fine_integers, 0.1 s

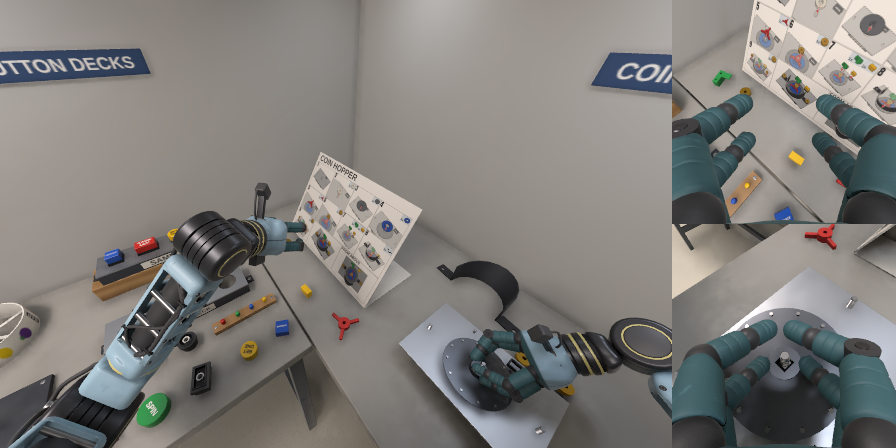R 286 -302 86, 20 76 -62, 97 -26 0, 4, tips 19 -13 128, 19 7 127, -19 20 131, -19 -20 131. L 537 59 240, 77 -27 -57, -34 -94 0, 49, tips 19 33 131, 19 -32 131, -19 -33 131, -19 34 131. Base. Camera 138 -11 575, 77 -8 -63, -11 -99 0
28624,-30174,8643,-19311,-14763,-9309,389,1857,-1264,12831,1857,745,12667,-1857,2026,13076,-1857,-1976,13069,53703,5897,23987,26180,-4588,13614,4940,1857,3312,13098,1857,-3248,13079,-1857,-3341,13086,-1857,3353,13096,0,0,0

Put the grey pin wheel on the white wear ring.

28584,-30203,8077,-19319,-14770,-9291,374,1857,-1239,12814,1857,643,12646,-1857,624,12613,-1857,-605,12609,53688,5902,23997,26182,-4590,13612,4961,1857,3351,13100,1857,-3202,13083,-1857,-3349,13079,-1857,3340,13091,-2,-1,-1
